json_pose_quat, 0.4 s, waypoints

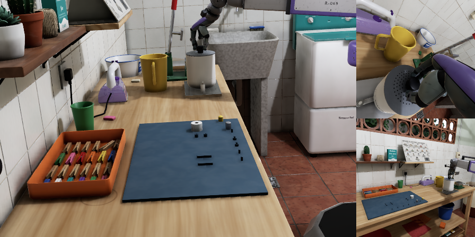R 485 -580 190, -2 1 -100, 25 -97 -2, 34, tips 15 22 122, 24 70 123, 6 71 124, -8 29 70, -17 30 59. Base. Camera 1528 1010 513, -47 -82 -32, -86 51 -6
{"arm": {"position": [0.485, -0.580, 0.190], "rotation": [0.008, -0.992, -0.124, 0.007], "gripper": 0.034, "thumb": [0.015, 0.022, 0.122], "index": [0.024, 0.070, 0.123], "middle": [0.006, 0.071, 0.124], "ring": [-0.008, 0.029, 0.070], "little": [-0.017, 0.030, 0.059]}, "base": [0.000, 0.000, 0.000]}

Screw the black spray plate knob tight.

{"arm": {"position": [0.485, -0.580, 0.191], "rotation": [0.002, -0.814, -0.580, 0.001], "gripper": 0.030, "thumb": [0.015, 0.026, 0.122], "index": [0.023, 0.069, 0.123], "middle": [0.007, 0.069, 0.123], "ring": [-0.008, 0.031, 0.078], "little": [-0.018, 0.032, 0.071]}}
